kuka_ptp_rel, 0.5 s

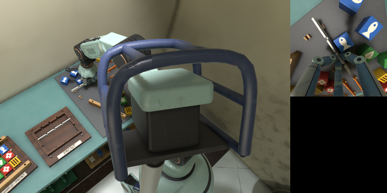R joints -4 40 88 -1 44 63, 549 37 33, 1 -1 -100, 52 -85 1, 0, tips 0 -7 145, 9 5 146, -5 2 145. Torso joints 285. Base. Camera -106 386 1132, 32 -41 -85, -64 -76 12

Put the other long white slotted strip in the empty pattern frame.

PTP_REL {A1 -4.44, A2 -7.20, A3 5.32, A4 0.01, A5 2.28, A6 4.37}
GRIP(24.4)
